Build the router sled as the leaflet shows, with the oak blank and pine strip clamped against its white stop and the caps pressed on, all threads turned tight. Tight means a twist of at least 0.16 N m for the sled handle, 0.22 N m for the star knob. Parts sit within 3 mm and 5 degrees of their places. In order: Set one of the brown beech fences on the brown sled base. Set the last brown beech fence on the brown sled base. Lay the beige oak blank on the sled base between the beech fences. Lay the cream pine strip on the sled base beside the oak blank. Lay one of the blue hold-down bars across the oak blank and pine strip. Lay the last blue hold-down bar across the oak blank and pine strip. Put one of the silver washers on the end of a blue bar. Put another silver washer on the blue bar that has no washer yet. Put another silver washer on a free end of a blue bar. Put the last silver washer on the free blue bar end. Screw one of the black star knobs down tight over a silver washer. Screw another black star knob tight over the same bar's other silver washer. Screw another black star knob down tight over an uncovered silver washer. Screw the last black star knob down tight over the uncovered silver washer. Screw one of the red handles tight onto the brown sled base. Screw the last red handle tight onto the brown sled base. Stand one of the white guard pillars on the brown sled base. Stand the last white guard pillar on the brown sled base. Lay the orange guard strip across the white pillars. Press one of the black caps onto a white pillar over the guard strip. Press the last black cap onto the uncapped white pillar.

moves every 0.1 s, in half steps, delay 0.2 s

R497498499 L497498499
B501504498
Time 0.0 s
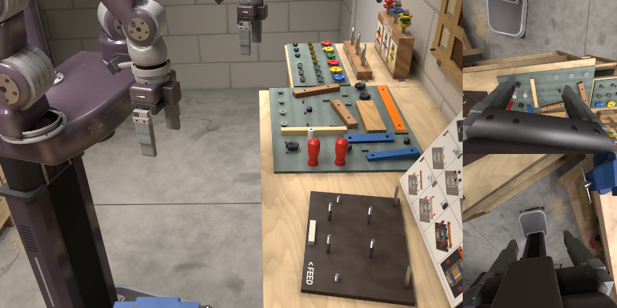C533 R459621450499600500466500406094e414512457 L509625583499600499534501594094e463519564

B503514494
B506527489
B509539485
B512549481
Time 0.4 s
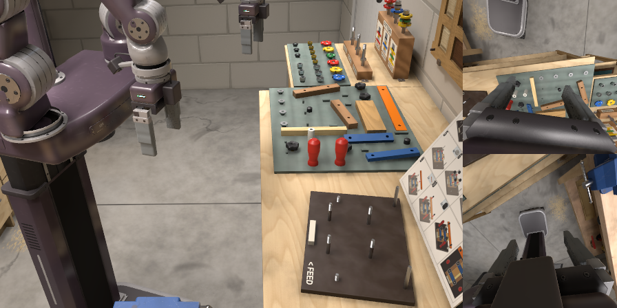C533 R460621453499600501465500406094e416512462 L512624585500600500536500593094e468519568

B513555478
B514557477
B513554478
B512550480
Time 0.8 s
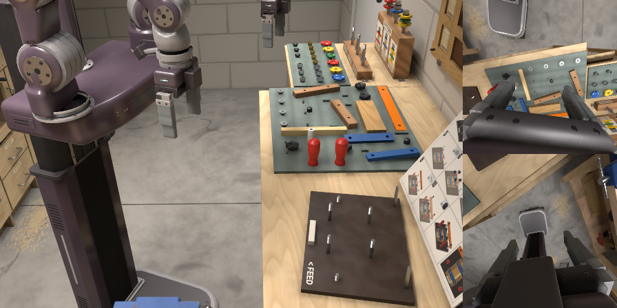C533 R471620470499600500459499409094e426512480 L532625599499600499542501591094e485519583

B510541484
B507530488
B504517493
hold
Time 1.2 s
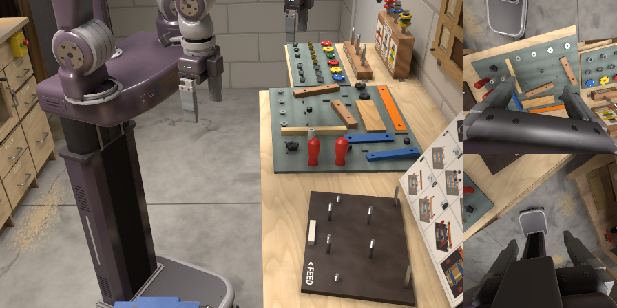C533 R480620482499600500454499411094e435512494 L547626608499600499546501589094e499519594

R492500493
hold
hold
hold
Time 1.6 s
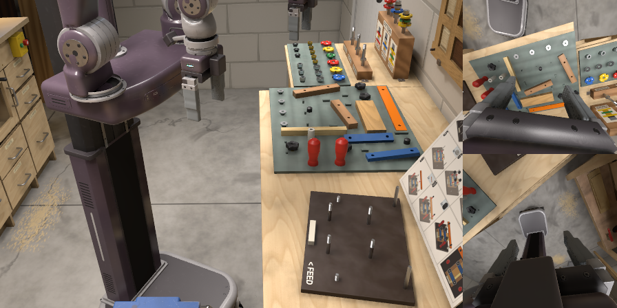C533 R479621482499600500454500411094e436512495 L547625607499600500547501588094e500518595

hold
hold
hold
hold
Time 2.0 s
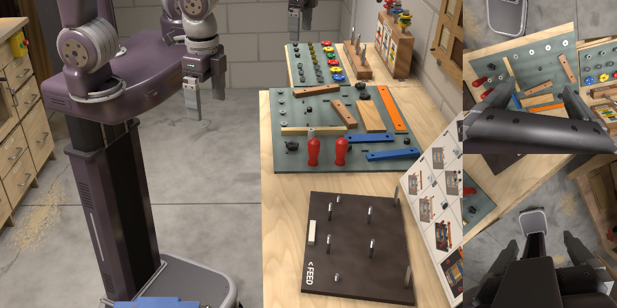C533 R481621483499600500454499411094e436512496 L548625608499600499547501588094e500519595

L500508504500496500500
L507524517500490500460
L516544530502480499460
L524562539501472497468
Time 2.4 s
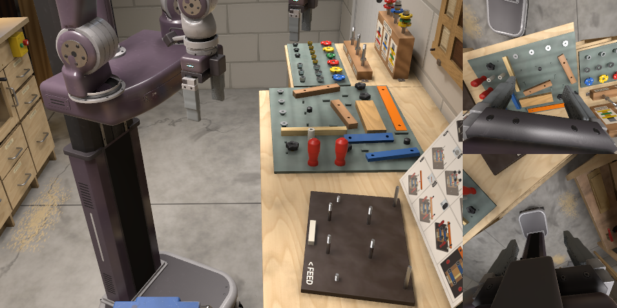C533 R480621482499600500454500411094e436512495 L548628609499600499543501590082e502520597

L529576548501468497500
L532584553502464499500
L532588558502462499500
L532586558501462497500
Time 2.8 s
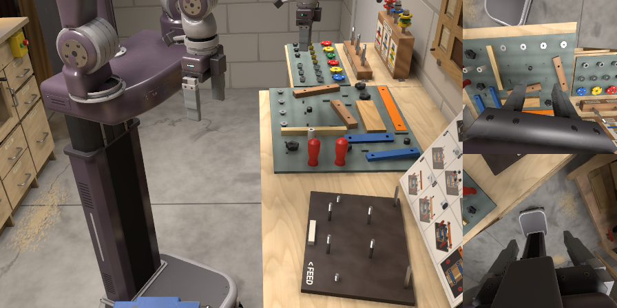C533 R480621482499600500454500411094e436512495 L555644619499600500521501598050e514532605

L531586556501462497500
L530584554501462497500
L528580551501466497500
L527568545502470499500
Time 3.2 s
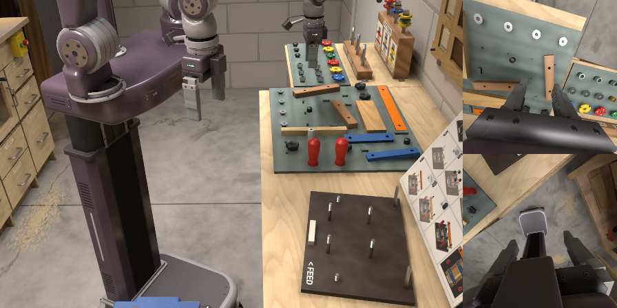C533 R480621483499600500454500411094e436512495 L562663632499600499492501600050e524550615

L518550533504476498500
L511528519503486496500
L502512508501494497500
L499502503
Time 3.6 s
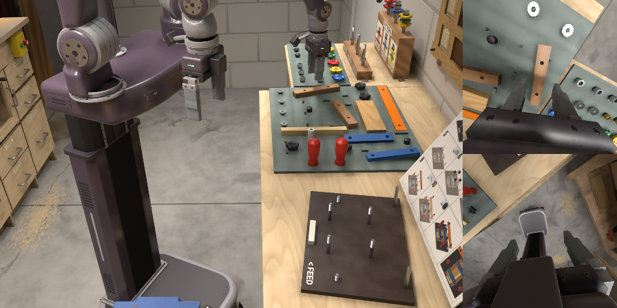C533 R480621483499600500454500411094e436512495 L567675639499600500475500597050e528563619

hold
hold
hold
hold
L497496499
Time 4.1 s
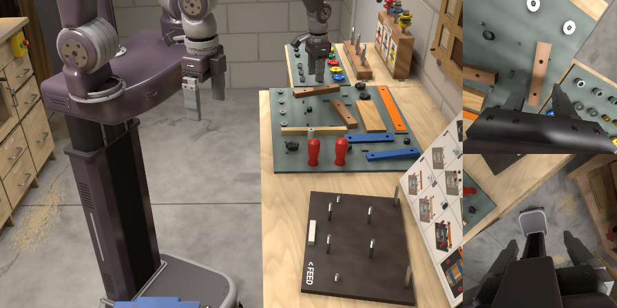C533 R480621482499600500454499411094e436512495 L567676640500600500475500597050e528563620

L495494498
hold
hold
hold
hold
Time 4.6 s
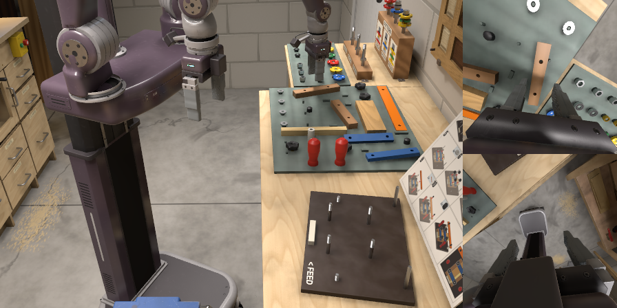C533 R480621482499600500454499411094e436512495 L567675639500600500475500597050e528563620

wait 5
L501506497
L504518495
L504534495
L504546495498500501500
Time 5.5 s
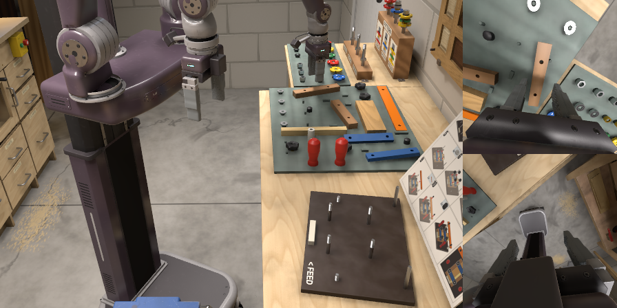C533 R480621482499600500454499411094e436512495 L567678639500600500475500597050e529565620

L501546497
L499538498
L497522499502500499500
L496510497
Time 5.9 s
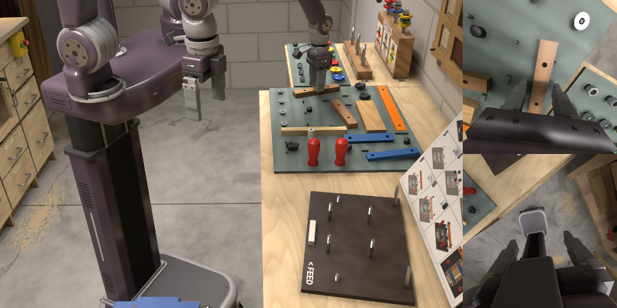C533 R480621483499600500454499411094e436512495 L568688639499600499475501597050e531574620

L496504497
hold
hold
L498496501500500500460
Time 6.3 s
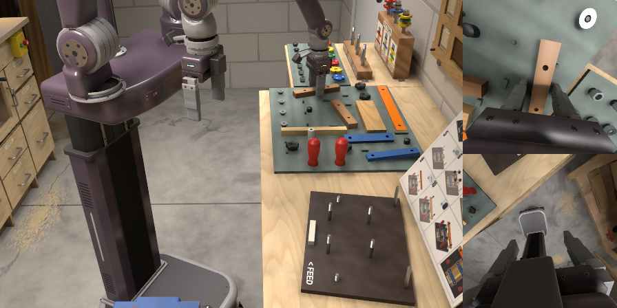C533 R480621482499600500454500411094e436512495 L568690638499600500474500597050e531575620

L498496501500500500460
L497496499500500500460
L497498499500500500490
L499498498500500500490
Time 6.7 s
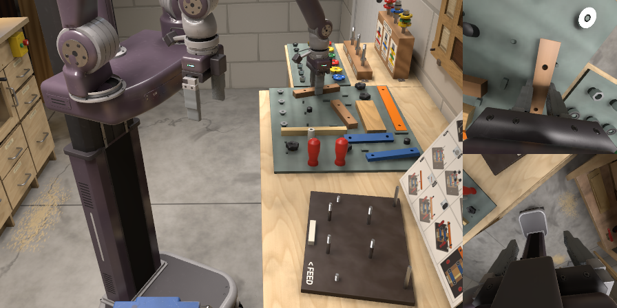C533 R480621482499600500454499411094e436512495 L568689638499600499475500597029e531575620

L497498499500500500490
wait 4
L497490499
L499480498
L498466496
L497456490
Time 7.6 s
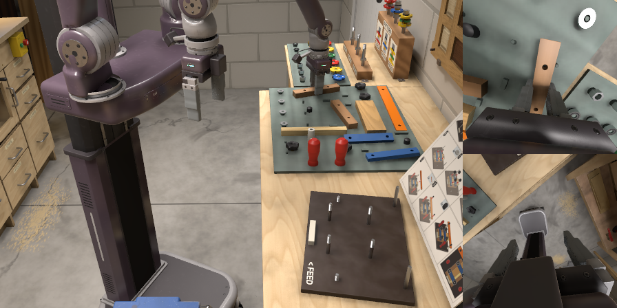C533 R480621483499600500454499411094e436512495 L568688639499600500474500597029e531574620

L500450475
L501450456
L501456436500498500500
L502464417
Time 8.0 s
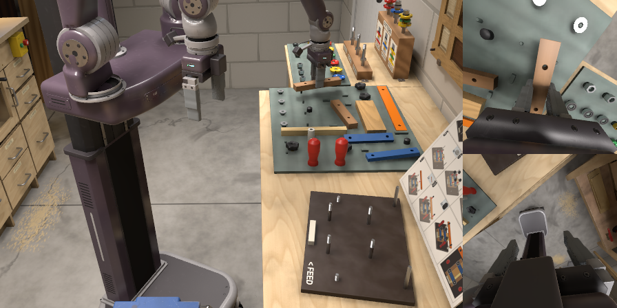C533 R480621483499600500454499411094e436512495 L568679635499600500474500597029e530564616

L505468406499498498500
L506470403
L505472401
L504474400500498500500
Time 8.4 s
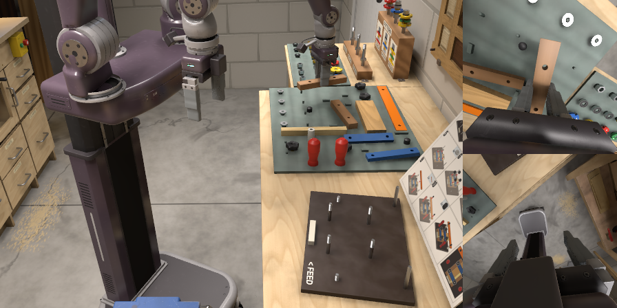C533 R480621482499600500454499411094e436512495 L570672617500600500473500596029e531556604

L504476400
L505478397497498499500
L505482397497498499500
L504486400498498501500
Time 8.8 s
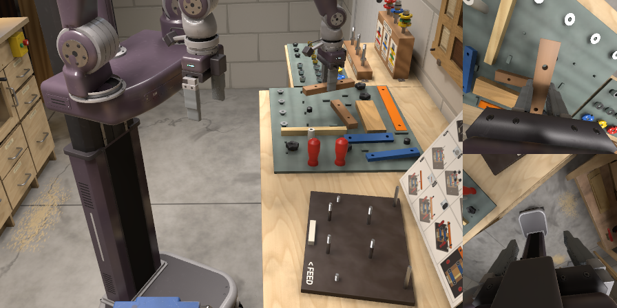C533 R480621482499600500454499411094e436512496 L571667595500600501472499596029e531551590

L505490409
L504494420497498499500
L503496443
L501498465
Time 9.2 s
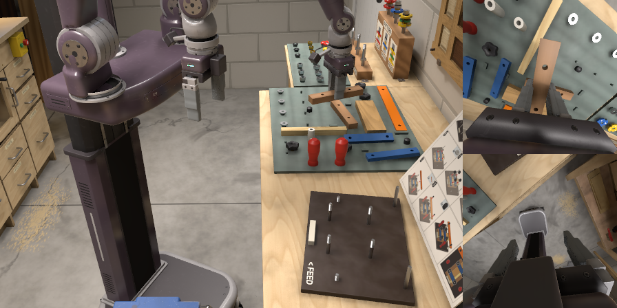C533 R480621482499600500454499411094e436512496 L572664575499600501471499596029e531551578

L499498485
hold
L497498499
hold
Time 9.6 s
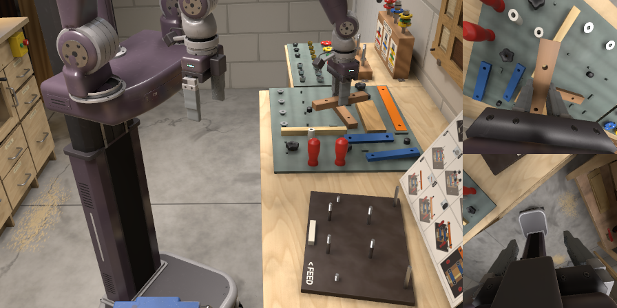C533 R480621482499600500454499411094e436512496 L573664568500600500470500595029e531551575

B500500499
B503498492
B508493480
B514488466
B519484453
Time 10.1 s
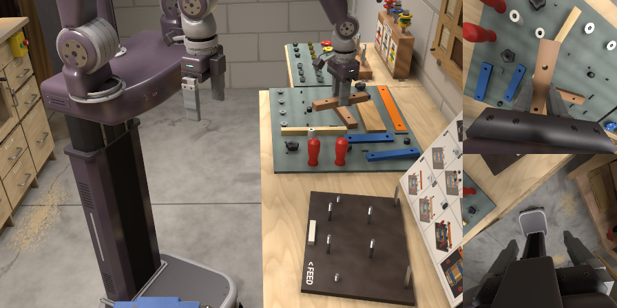C533 R479620481499600500452499412094e435512493 L573664565500600499472501596029e532551570

B523480442
B526477433
B528475430
B528474427
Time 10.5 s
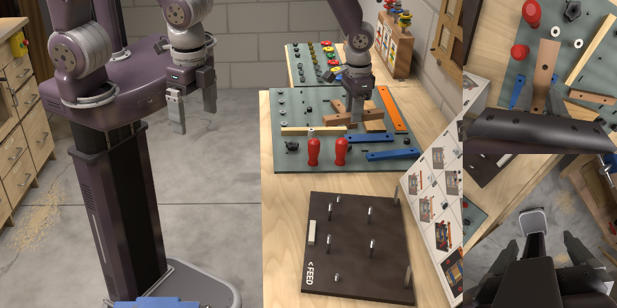C533 R472621462499600500439499420094e430512481 L578665531500600500487500599029e538551540

B527475429
B526477433
B523480441
B519483451
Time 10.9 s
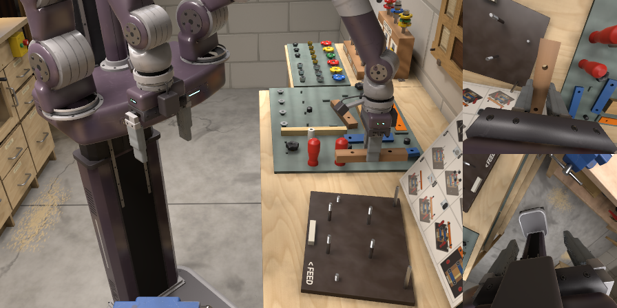C533 R457621439499600501424500435094e420512466 L575665483500600500509500600029e538551501

B514488463
B509493478
B504497491
hold
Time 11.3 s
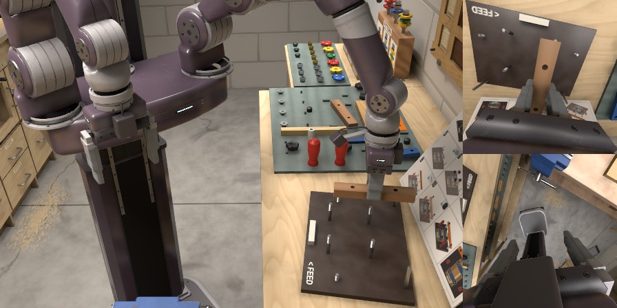C533 R445621426499600501416500446094e413512460 L568664454500600500522500598029e535551480

hold
hold
hold
hold
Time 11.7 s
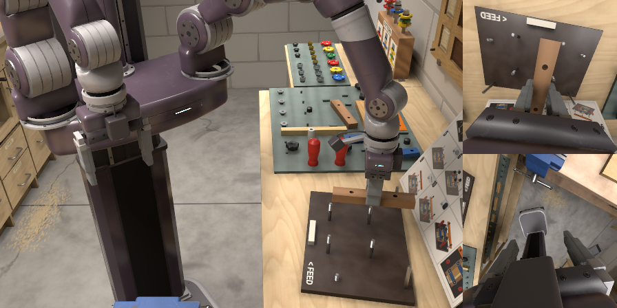C533 R445620426499600501415499447094e413512459 L568664453500600500523500597029e535551480

hold
hold
L496498502
L493498495
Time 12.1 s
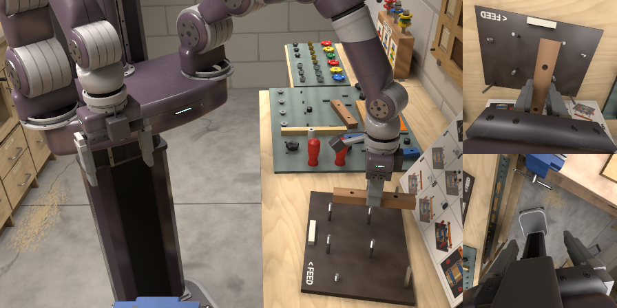C533 R445621425499600501415500447094e413512459 L568664452500600500523500597029e535551480

L485500485
L474504473500498500500
L463508461
L456516453500498500500
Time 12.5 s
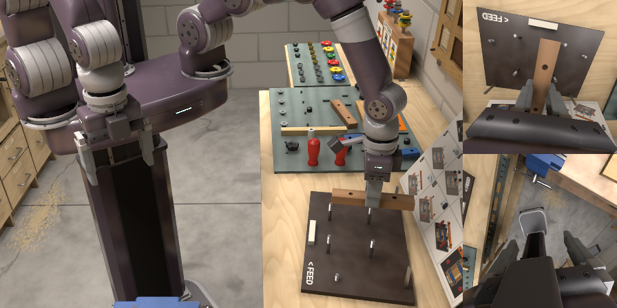C533 R445621426499600501415499447094e413512459 L566665450500600500522500597029e533552477

L452522451
L461524458497498499500
L472522470
L484516484498498501500
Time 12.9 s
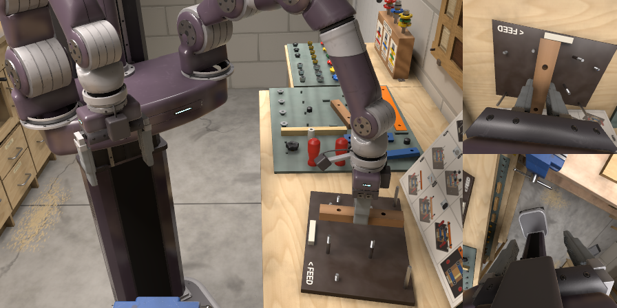C533 R444621425499600501415499447094e413512459 L557669440500600501521499598029e529556470

L493510495
L497504499
hold
hold
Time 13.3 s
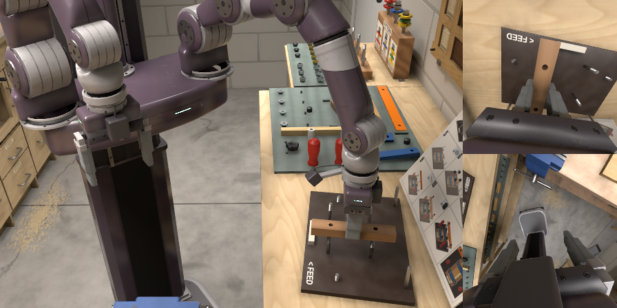C533 R444621425499600501415500447094e413512459 L554673437499600500520500598029e528558468

hold
hold
L499498503
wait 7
L497500504
L497504504
L497506504503502501500
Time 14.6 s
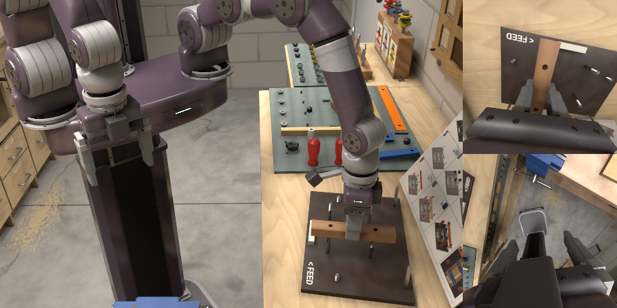C533 R444621425499600501415500447094e413512459 L554673437499600500520500598029e528559468

L497510504
L496512502500500500500
L498510501
L498508501
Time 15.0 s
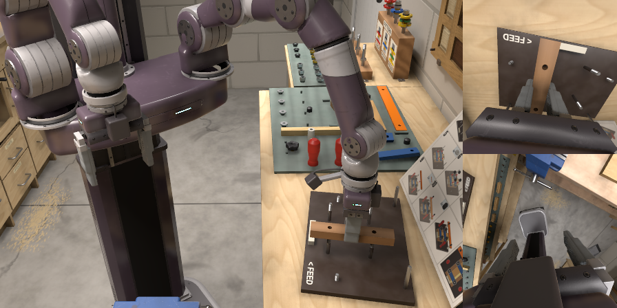C533 R444621425499600501415500447094e413512459 L554676437499600501521499598029e529561467

hold
hold
hold
L499506503
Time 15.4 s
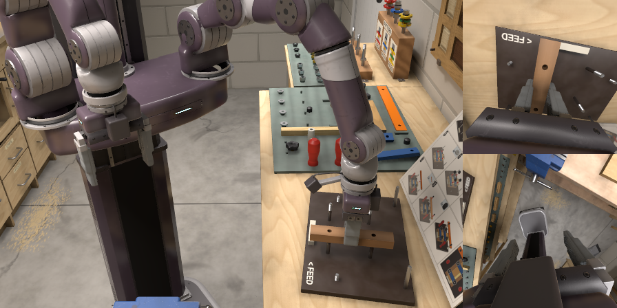C533 R444621425499600501415500447094e413512459 L554677437499600501520500598029e529562467

L499512503
L498514501
L498510501
L496506502
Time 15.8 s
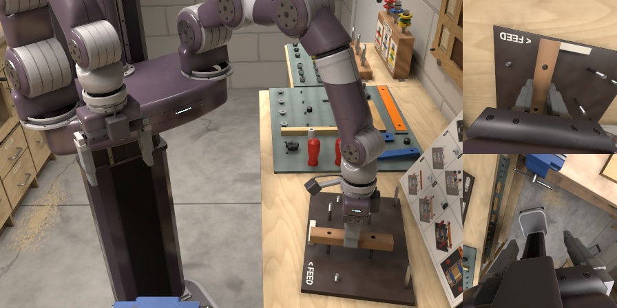C533 R444621425499600501415500447094e413512459 L554680438499600501520500598029e529564467

hold
hold
L499498498
L500500500
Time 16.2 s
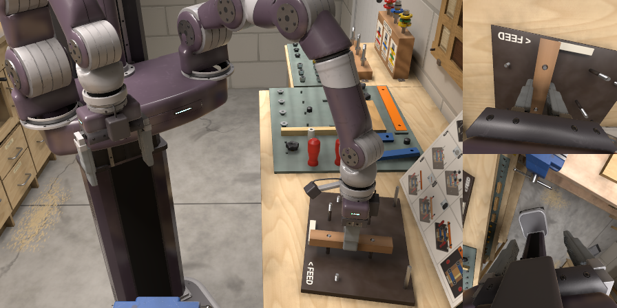C533 R444621425499600501415500447094e413512459 L554681438499600501520500598029e529565466

hold
L499500503
L496500502
hold
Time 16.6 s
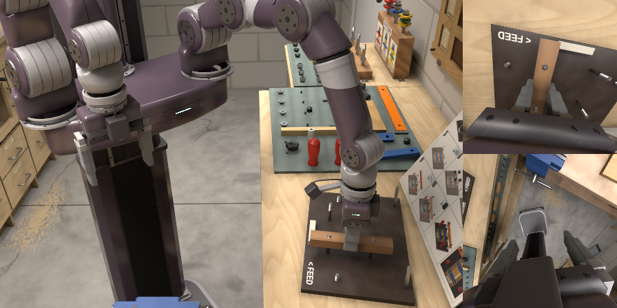C533 R444621425499600501415500447094e413512459 L554681438499600501520500598029e530565466

hold
hold
L498506501
L498514501
L499524503
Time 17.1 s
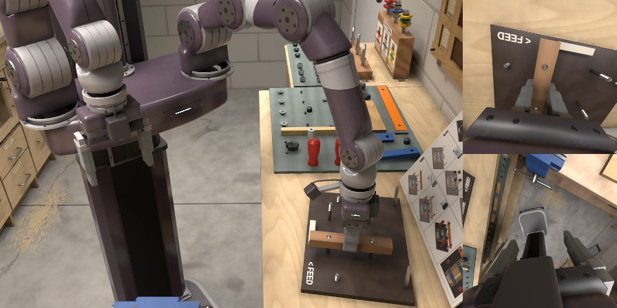C533 R444621425499600501415500447094e413512459 L554682437499600501520500598029e530566466

L499528503
L498522501
L498512501
L498502501
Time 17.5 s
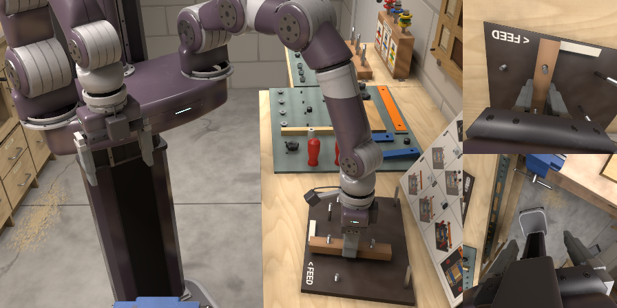C533 R445621425499600501415500447094e413512459 L554688438499600501520499598029e531571465

hold
L498498501
hold
L498498501500500500517
hold
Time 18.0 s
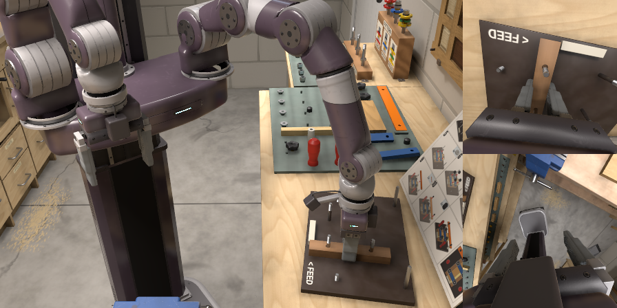C533 R444621425499600501415500447094e413512459 L554689438499600501520500598029e531571465

hold
hold
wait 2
L498490501
L499480503
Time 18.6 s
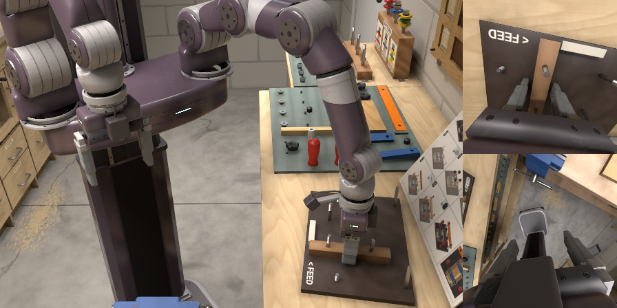C533 R444621425499600501415500447094e413512459 L554689438499600501520500598046e531571465

L499466507
L502456517500504500504
L507456537500508500500
L509460559500512500500
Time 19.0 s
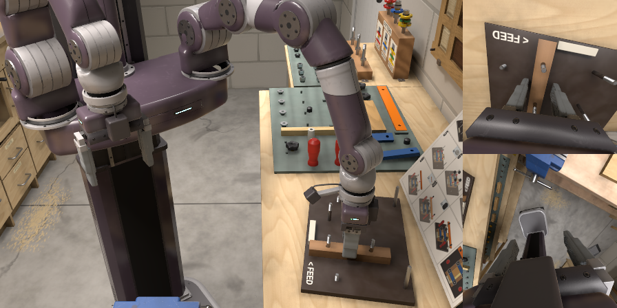C533 R444621425499600501415500447094e413512459 L554682439499600501522500598050e530565467

L512466580500518500500
L517470598502522499500
L518474604502522499500
L518476604500522500500
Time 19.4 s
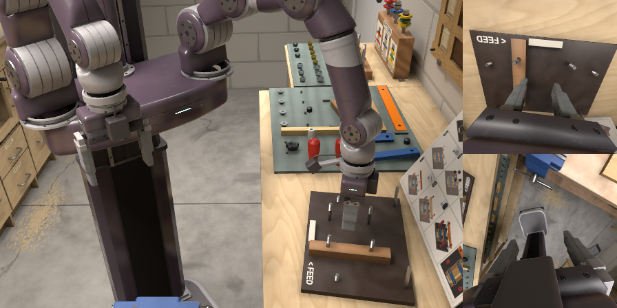C533 R444621425499600501415500447094e413512459 L557675455499600500534500594050e533555477

L518480604502524499500
L519480606502524499500
L517480607502522499500
L519482606502522499500
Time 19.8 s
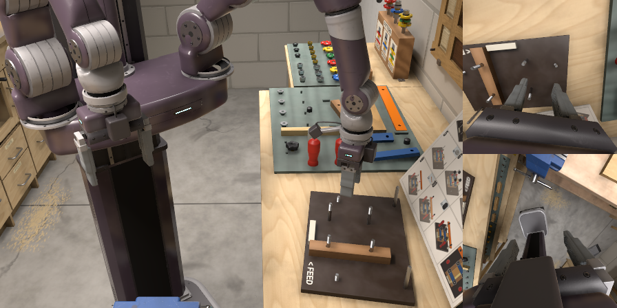C533 R445621426499600501415500447094e413512459 L561670478500600499550501587050e538548491

L517482607502524499500
L517482607503524501500
L517484607503524501500
L517488607502522499500
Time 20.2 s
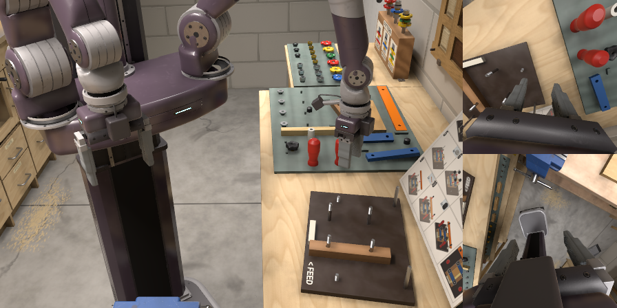C533 R445621426499600501415500447094e413512459 L566666500500600499564501577050e541543508

L517492607502522499500
L517496607502524499500
L518498609504524498500
L518500609504524500500
